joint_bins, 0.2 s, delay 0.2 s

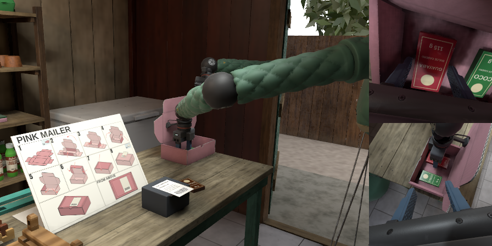R joints 75 27 -77 78 -72 73 -76, 875 26 250, -17 58 -79, 87 47 16, 55. L joints 74 37 -97 82 79 -72 44, 857 217 22, 0 0 -100, -5 -100 0, 67. Torso joints 771. Base. Camera 24 1490 538, 53 -81 -23, -83 -55 2

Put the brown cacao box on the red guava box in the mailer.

124 131 130 124 137 115 141 116 133 136 131 139 130 122 128 163 129 128 128 128
